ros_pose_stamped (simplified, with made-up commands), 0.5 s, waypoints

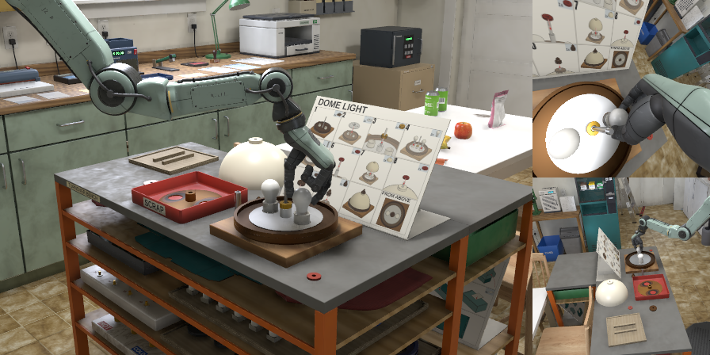R 677 -205 115, -23 12 -97, 86 -43 -26, 22, tips 20 28 148, 20 84 150, 8 54 76, -13 52 68. Base. Camera 147 -1456 606, 32 90 -31, 94 -33 -1
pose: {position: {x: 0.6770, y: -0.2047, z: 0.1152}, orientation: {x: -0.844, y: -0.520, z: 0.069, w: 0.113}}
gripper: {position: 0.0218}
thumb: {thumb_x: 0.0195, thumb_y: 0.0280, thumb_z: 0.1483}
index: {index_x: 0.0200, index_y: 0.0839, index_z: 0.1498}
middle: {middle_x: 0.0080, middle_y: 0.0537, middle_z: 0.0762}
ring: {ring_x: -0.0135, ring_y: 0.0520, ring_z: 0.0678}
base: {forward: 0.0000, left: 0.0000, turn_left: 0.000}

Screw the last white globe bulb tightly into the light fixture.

pose: {position: {x: 0.6765, y: -0.2047, z: 0.1135}, orientation: {x: -0.884, y: -0.450, z: 0.060, w: 0.114}}
gripper: {position: 0.0241}
thumb: {thumb_x: 0.0195, thumb_y: 0.0269, thumb_z: 0.1483}
index: {index_x: 0.0198, index_y: 0.0859, index_z: 0.1501}
middle: {middle_x: 0.0080, middle_y: 0.0538, middle_z: 0.0761}
ring: {ring_x: -0.0135, ring_y: 0.0521, ring_z: 0.0678}
